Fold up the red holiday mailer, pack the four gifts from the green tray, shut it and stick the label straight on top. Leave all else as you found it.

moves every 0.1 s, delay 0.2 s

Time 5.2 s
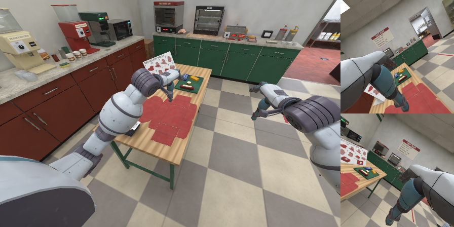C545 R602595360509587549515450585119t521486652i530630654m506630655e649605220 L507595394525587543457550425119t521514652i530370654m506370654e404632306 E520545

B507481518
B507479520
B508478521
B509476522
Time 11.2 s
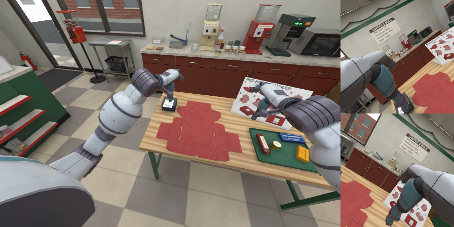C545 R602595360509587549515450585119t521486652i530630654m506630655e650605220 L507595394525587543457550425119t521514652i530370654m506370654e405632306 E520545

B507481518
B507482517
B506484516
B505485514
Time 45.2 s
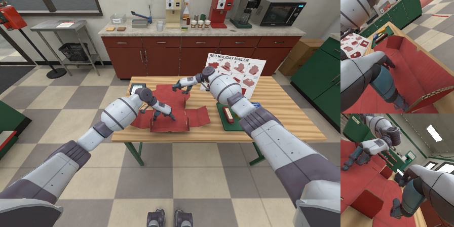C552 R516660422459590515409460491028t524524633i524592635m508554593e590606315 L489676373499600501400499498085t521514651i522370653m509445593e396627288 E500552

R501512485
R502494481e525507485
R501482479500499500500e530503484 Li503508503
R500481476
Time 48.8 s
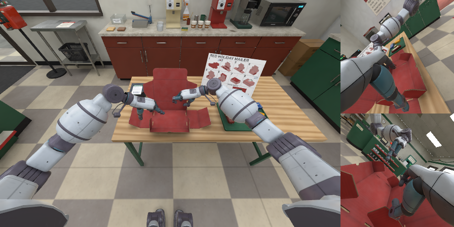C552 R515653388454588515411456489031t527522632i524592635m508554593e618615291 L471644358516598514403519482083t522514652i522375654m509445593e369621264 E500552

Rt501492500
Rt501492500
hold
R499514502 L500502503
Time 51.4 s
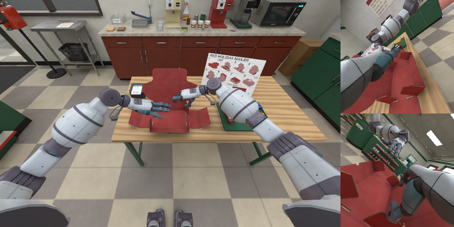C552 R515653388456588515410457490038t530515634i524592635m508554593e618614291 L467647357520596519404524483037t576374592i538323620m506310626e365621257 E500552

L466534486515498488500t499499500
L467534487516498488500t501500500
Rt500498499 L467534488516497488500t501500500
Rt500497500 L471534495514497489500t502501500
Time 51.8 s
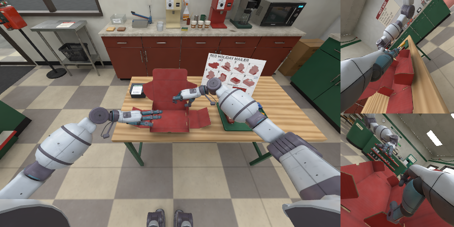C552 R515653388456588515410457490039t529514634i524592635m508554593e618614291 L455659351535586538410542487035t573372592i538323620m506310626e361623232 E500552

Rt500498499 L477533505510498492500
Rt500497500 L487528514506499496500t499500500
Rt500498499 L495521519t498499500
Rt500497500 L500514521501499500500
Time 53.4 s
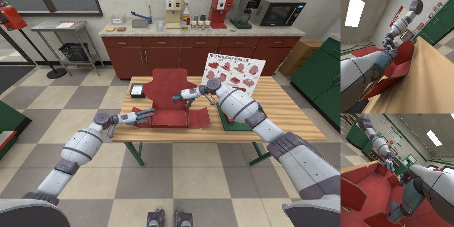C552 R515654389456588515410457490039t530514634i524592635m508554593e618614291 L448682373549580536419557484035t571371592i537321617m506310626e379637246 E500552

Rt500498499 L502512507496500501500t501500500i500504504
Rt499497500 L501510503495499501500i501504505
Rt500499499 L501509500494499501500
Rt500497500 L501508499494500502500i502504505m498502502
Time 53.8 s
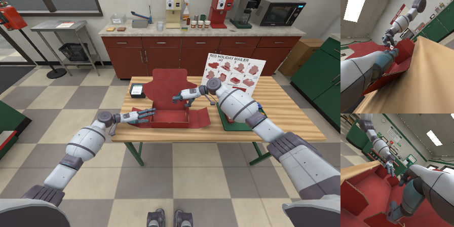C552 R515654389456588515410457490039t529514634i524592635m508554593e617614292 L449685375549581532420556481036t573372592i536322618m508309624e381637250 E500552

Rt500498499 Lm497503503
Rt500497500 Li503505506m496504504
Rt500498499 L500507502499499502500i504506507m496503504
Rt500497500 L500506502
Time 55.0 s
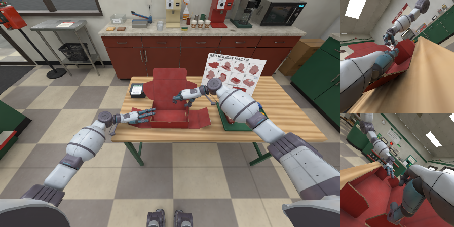C553 R515651386453587514412455489040t528513634i524592635m508554593e618614289 L449685374550582528421556477035t573372592i538321618m503311627e381637249 E500552

R499490496t497509499 Lm503500499
Rt496511499 Li502507507m504498498
Rt497511499 Lm504497497
R500502500t498505500 Li501507507
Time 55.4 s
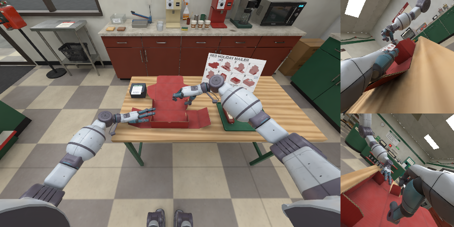C552 R514645385451586514413453489034t527519633i524592635m508554593e620614289 L449685374550582528420556477034t573372592i539322619m504312627e381637249 E500552

Li501507507
R501501499t499501500 L500504498i501507508m500500499
R502496500 L500499498i500507508
R505489501 L500491498
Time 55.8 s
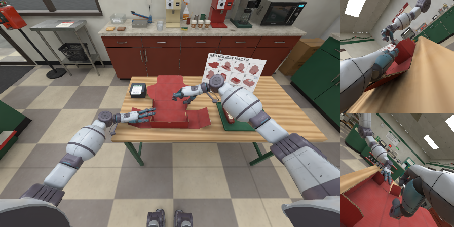C552 R514645385451586514413452489029t524524633i524592635m508554593e620614289 L449685374550582528420556477034t573372592i539323620m506311626e381637249 E500552

R510477502e510487503 L500479499i500505506e486490500
R515470506500500499500 L502470499500501502500
R517471517500501498500 L505463498500502503500
R517481528499502496500 L510461496499503505500i499496495
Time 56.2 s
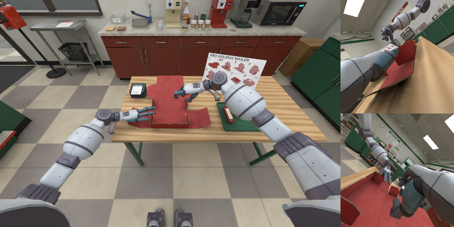C553 R518636386452586514413453489029t524524633i524592635m508554593e623609290 L449677374548583528419554477032t573372592i539329626m506311626e376633249 E500552

R517490538499503495500 L518457494497504509500i499494493
R516494542500503495500 L525452493495505511500
R515497541500503495500e486483525 L529449493495505512500
R513498537500503495500e487483524 L530450492495506512500
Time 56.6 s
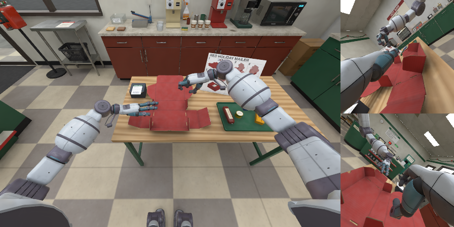C553 R525630400457589515410458492029t524524633i524592635m508554593e620603298 L456660372540589523413544479034t573372592i538324620m506311625e369625255 E500552

R510498528500502496500 L531449491495506513500
R506500518500501497500 L529450492495506512500
R504501508 L528452493495506511500
L525458494496505510500
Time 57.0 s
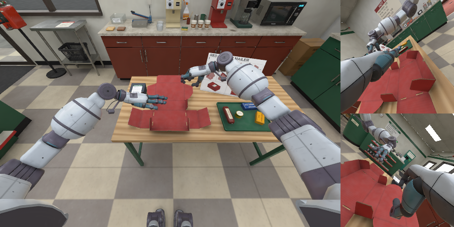C553 R530629411462591515408462494029t524524633i524592635m508554593e615598306 L467640368524596515405527484035t573372592i538323620m506311625e366615270 E500552

L519469495497504508500
L511481496498502505500
R499501500 L505492498
hold
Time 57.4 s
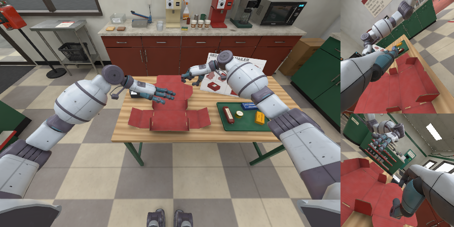C553 R530629412462591516407463494029t524524633i524592635m508554593e615597306 L474626366514599510402515488035t573372592i538323620m506311625e370609282 E500552

hold
hold
hold
hold
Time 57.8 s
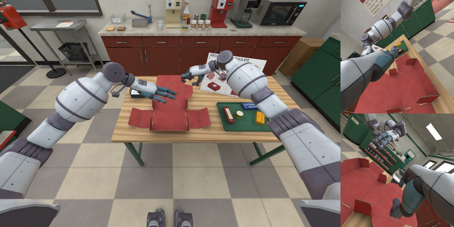C553 R530629412463591516407463494029t524524633i524592635m508554593e615597306 L475626366514599509402515488035t573372592i538323620m506311625e370609283 E500552

hold
R500501499 L500500498
L500500497
hold
L500500499
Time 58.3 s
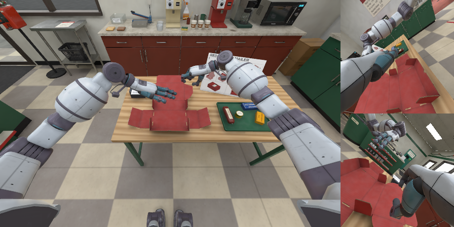C553 R530629412463591516407463494029t524524633i524592635m508554593e615598306 L475626366514599509402515488035t573372592i538323620m506311625e370609282 E500552

R500500500
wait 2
Lt510507504i499505506m500502503
Lt526534521i497513514m500514513
Lt521570544i494531526m500535524
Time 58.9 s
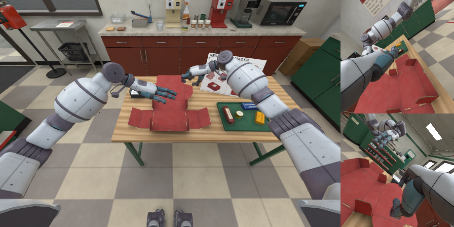C553 R530629412463591516407463494029t524524633i524592635m508554593e615598306 L475625365514599509402515488035t573372592i538323620m506311625e370609282 E500552

Lt485601556i493540527m500542523
Lt429612542m499538515
Lt433574522i498520509m499524507
Lt451543501m500516502
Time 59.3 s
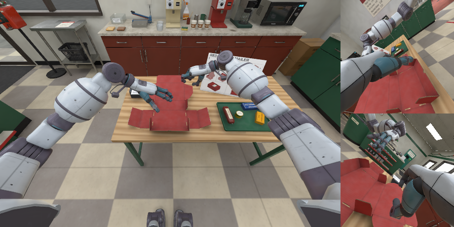C553 R530629412463591516407463494029t524524633i524592635m508554593e615598306 L475625365514599509402515488078t587452643i531358648m506348650e370609282 E500552

Lt483516496m500509501
Lt491508497
hold
hold
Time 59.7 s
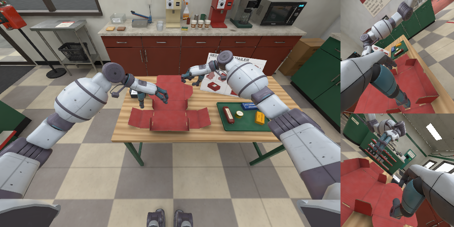C553 R530629412463591516407463494029t524524633i524592635m508554593e615598306 L475625365514599509402515488119t525512653i530370653m506369654e370609282 E500552

R498505501 L505505502499502501500t499501500
R496511503 L511512504498503503500
R492520506500500501500 L521523508496505506500
R490525508 L528531512496507508500
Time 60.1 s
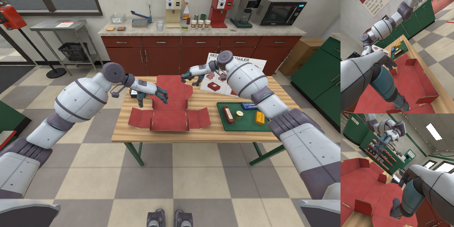C552 R529630412463591516407463494029t524524633i524592635m508554593e614598307 L476627366513599508402514489119t521514652i530370653m506370654e372610285 E500552

R488528509 L531536512496508508500
R488529509501500501500 L527538510496507508500
R488528509 L518538506497504506500
R487529508e482507506 L510536504499502503500
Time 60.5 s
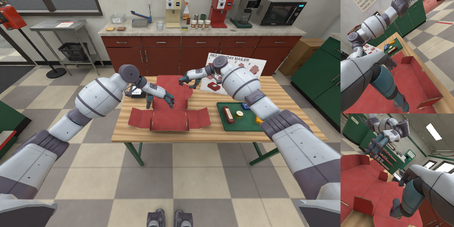C553 R525640415461591516408462494029t524524633i524592635m508554593e607602308 L486639369503600501400503498119t521514652i530370653m506370654e385612294 E500552

R487527509500500501500e481505507 L504534502500501501500
R488527508e481505506 L502532501501500501500
R490522506e483505504 L501528500
R494515504501501500500e489503502 L500525500
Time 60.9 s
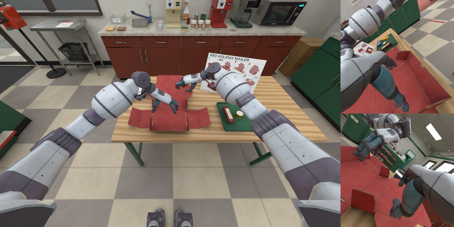C552 R520651419460590516409460494029t524524633i524592635m508554593e599605311 L490654371499600499400499501119t521514652i530370653m506370654e390616295 E500552

R497507502e494502500 L500522500
Re498501500 L500522500
R500501500500500500500 L500523499
L500522500
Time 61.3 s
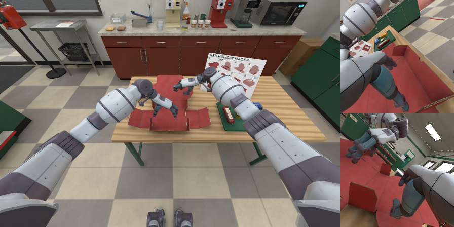C553 R518657421459590517409460494029t524524633i524592635m508554593e596606312 L490664371498600500400498501119t521514652i530370653m506370654e392619293 E500552

L500519500
L501516500
L501514500
L500513500
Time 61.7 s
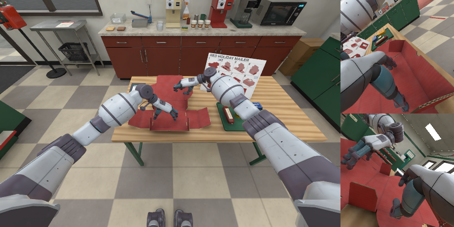C553 R518657420459590517409460494029t524524633i524592635m508554593e596606312 L490672371498600500400498501119t521514652i530370653m506370654e393621291 E500552

L500511500
R500501500 L499514499
L499517499m500499501
L499519500
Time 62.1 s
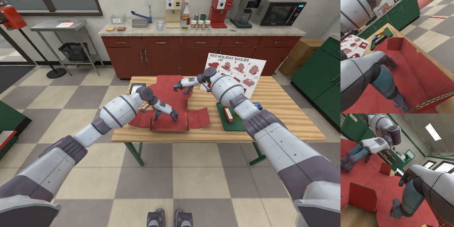C552 R518657421459590517409460494029t524524633i524592635m508554593e596606312 L490676372500600500400500501119t521514652i530370653m506371653e393623291 E500552

Lm499499502
L499518499
Lt500498501m499498503
Lm499497503
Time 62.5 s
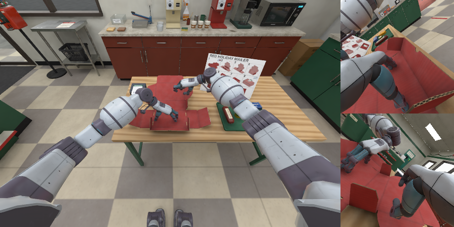C552 R518657421459590517409460494029t524524633i524592635m508554593e596607313 L491676373502600501400502501119t521515651i530370653m507371653e393623291 E500552

hold
hold
Lt501497501m498496502
R501499505
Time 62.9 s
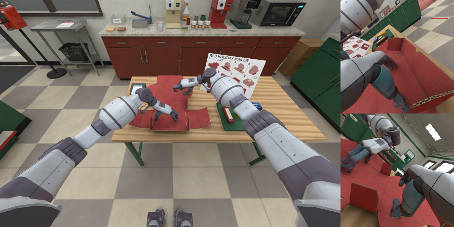C552 R518657421459590517409460494029t524524633i524592635m508554593e596606313 L491676373503600502400503501119t521515651i530370653m506371654e393623290 E500552

R501498507
Lm498496502
Lt501497501
hold
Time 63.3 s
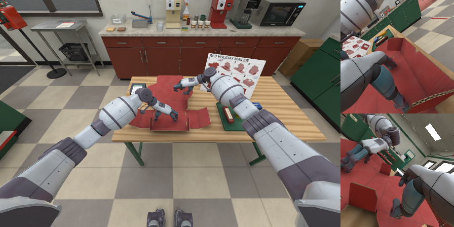C552 R518656422459590517409460494029t524524633i524592635m508554593e595606314 L490676373503600502400503501119t521514652i530370653m506371654e393623290 E500552

L500519500m498495501
Lt501497501
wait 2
R501503498
R501506492 Lm497494501
R501511484 Lt500497501
R501512479500499500500
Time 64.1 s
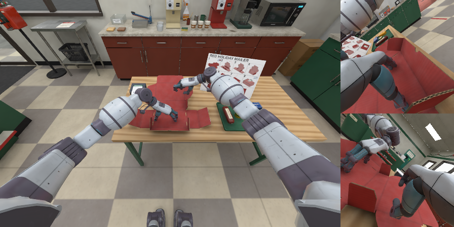C552 R518657421460590517409460494029t524524633i524592635m508554593e597607312 L490676373503600502400503501119t522514652i530370653m506370655e393623290 E500552

R501508476
R500500476499499501500 Lt500497501
R499493477499500502500e523505482 Lm497494500
R498492476499499503500e522505482
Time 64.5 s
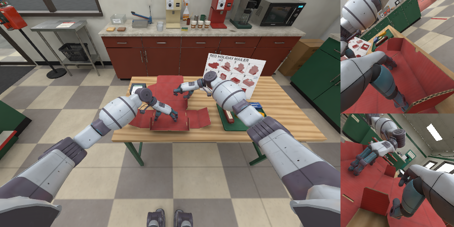C552 R518660411460590517408460493029t524524633i524592635m508554593e604612304 L490676373503600502400503501119t522514652i530370653m506370655e393623290 E500552

R498494475499499504500e520507481 Lm497493500
R498496474499499505500e517510479
R498500473499499505500t502499501e516510478
R497503473500499505500
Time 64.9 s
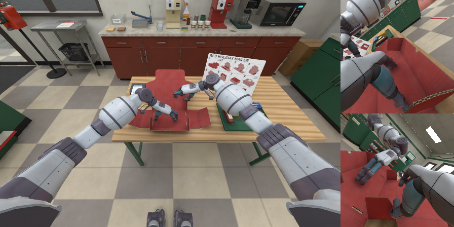C552 R517655400457589516410457493028t523525633i524592635m508554593e612614297 L490676372502600501400502501119t521514652i530370653m506370654e393623290 E500552

R498508474
R499511476t503499500
R500513481
R501511487t503499500
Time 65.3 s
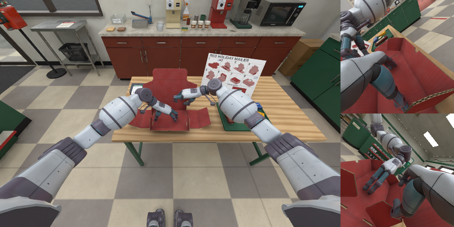C552 R516655389453587516412454491028t523524633i524592635m508554593e618617288 L490676372502600501400502501119t521513652i530370653m506370654e393623290 E500552

R500509494 Lm497493501
Rt503499501
hold
hold
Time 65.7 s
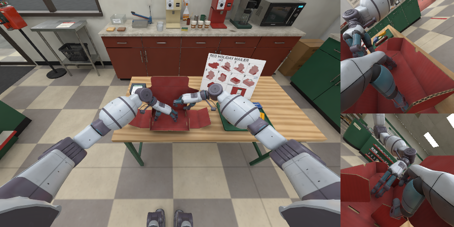C552 R516657384453587516412454491028t524524633i524592635m508554593e620618285 L490676372502600502400502501119t521513652i530370653m506370654e393623290 E500552

Rt502499501
L501518500
R501505504 L501514498t501498500
R501505505 L501507496498500505500
R501504506 L502494492498500504500
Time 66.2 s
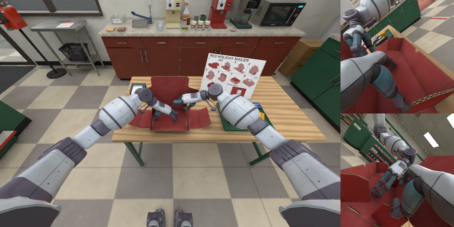C552 R516657383453587516412454491028t525525633i524592635m508554593e620618285 L490675372502600501400502501119t521513652i530370653m505370655e393623290 E500552

R501503506 L503478488e491490503
R501502505t499496501 L501460486499499502500t501501500m501501499
R501502504t498495501 L498452485499498500500t500502500m503505499
R500504503t498496501 L494454483499496498500m503506500
